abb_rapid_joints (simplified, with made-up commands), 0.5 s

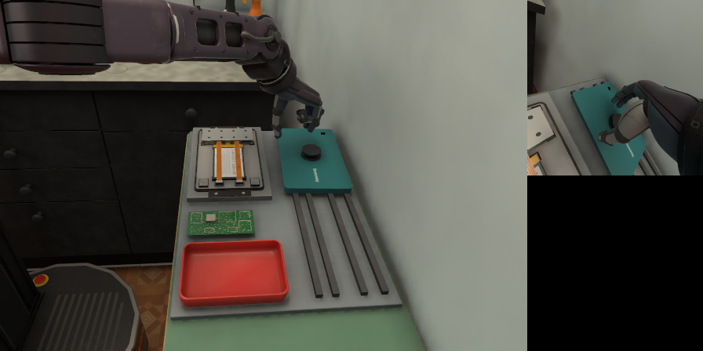R joints 98 21 -113 70 84 -41 32, 650 -42 952, 1 -2 -100, 91 41 0, 53, tips 13 6 104, 20 72 105, 5 72 105, -9 34 56, -18 33 50. Torso joints 653. Base. Camera 520 -646 1317, 10 78 -61, 99 -9 5
MoveAbsJ [98.2,21.1,-113.1,69.8,84.3,-41.2,31.7], v10, fine, tool0;
g_MoveTo 53.4;
Set_thumb [12.7,6.1,104.5];
Set_index [19.6,72.3,105.3];
Set_middle [5.3,72.0,105.4];
Set_ring [-8.6,33.6,55.6];
Set_little [-18.2,32.8,49.9];
Set_torso [652.8];
Set_base [0.0,0.0,0.0];

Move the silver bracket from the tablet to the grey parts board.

MoveAbsJ [91.1,25.2,-99.2,70.7,105.5,-47.1,-20.5], v150, fine, tool0;
Set_thumb [12.8,5.6,104.4];
Set_index [19.7,72.6,105.4];
Set_middle [5.3,72.2,105.4];
Set_ring [-8.7,33.5,55.1];
Set_little [-18.0,32.7,49.9];
Set_base [-0.2,0.2,0.0];
